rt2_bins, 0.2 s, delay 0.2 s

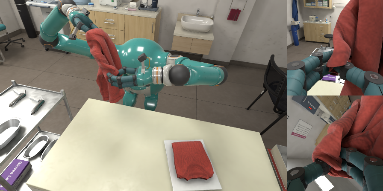R 524 -55 1315, 61 78 -18, -69 41 -59, 0, tips 0 -5 141, 12 5 144, -12 7 145. L 583 19 1203, 12 -98 -14, -99 -12 0, 0, tips 0 2 140, 12 -8 145, -12 -8 144. Base. Camera 1054 224 1545, -75 -14 -64, -22 97 5

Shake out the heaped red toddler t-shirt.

0 129 127 123 106 111 138 255 128 128 128 128 128 128 128 128 128 127 133 129 133 130 131 255 128 128 128 128 128 128 128 128 128 128 128 128
